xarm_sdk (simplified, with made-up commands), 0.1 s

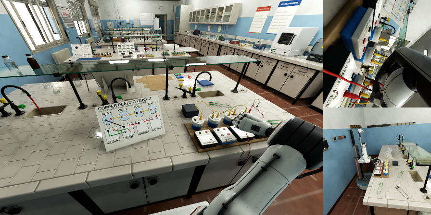R 550 -511 1037, 89 -32 -32, 37 93 9, 0, tips 24 52 155, 26 78 157, 9 64 89, -14 61 80, -31 59 72. Base. Camera 27 138 1599, 80 -15 -58, -18 -98 0
arm.set_servo_cartesian([550.3, -510.8, 1036.6, 164.5, 70.6, 143.6])
arm.set_gripper_position(0)
arm.move_thumb(24.3, 51.8, 154.9)
arm.move_index(26.0, 77.9, 157.2)
arm.move_middle(9.3, 63.6, 89.1)
arm.move_ring(-14.2, 60.9, 79.6)
arm.move_little(-30.9, 59.3, 72.2)
base.move(0.0, 0.0, 0.0)

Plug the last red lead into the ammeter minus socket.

arm.set_servo_cartesian([551.0, -510.0, 1036.6, 164.6, 70.6, 143.8])
arm.move_thumb(24.7, 57.0, 152.8)
arm.move_index(26.4, 72.9, 154.8)
arm.move_middle(9.3, 63.6, 89.7)
arm.move_ring(-14.4, 61.5, 79.4)
arm.move_little(-30.9, 59.2, 72.1)
base.move(0.1, 0.1, 0.0)
